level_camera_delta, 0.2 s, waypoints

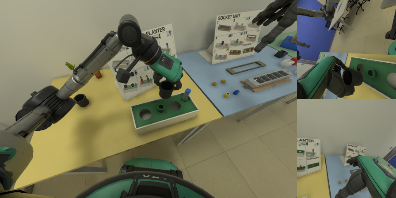R 305 116 309, -15 94 31, 35 -24 91, 96, tips 15 -12 123, 21 106 124, 4 106 125, -13 107 122, -28 104 102. L 70 279 264, 11 95 30, -93 -1 36, 35, tips 15 -10 124, 14 -77 125, 6 -44 63, -10 -43 56, -22 -42 51. Base. Head 5 46. Camera 469, -1 81 59, 100 1 0

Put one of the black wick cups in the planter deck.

R500501500501500501500t500500500 L548542494500505499486t500479497i503521496m500500500r500500500l500500500 B500501500
